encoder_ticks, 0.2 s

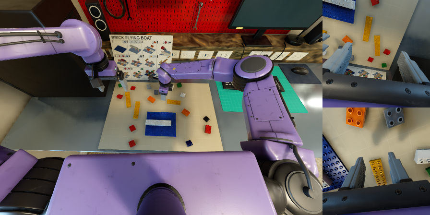R joints 97 14 61 82 81 75 -34, 514 -31 72, -1 0 -100, 97 -23 -1, 47. L joints 154 45 39 121 -28 -87 76, 411 200 300, 0 0 -100, 0 100 0, 94. Torso joints 838. Base. Head -1 63. Camera 113 -1 684, 45 -1 -89, -2 -100 0
3149,2207,2739,2985,2964,2905,1662,47,3795,2560,2487,3428,1726,1057,2917,94,838,0,0,2048,2033,2766

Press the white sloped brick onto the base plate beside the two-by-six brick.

3110,2189,2738,2809,2999,2923,1541,47,3795,2560,2487,3428,1726,1057,2917,94,838,0,0,2048,2034,2765
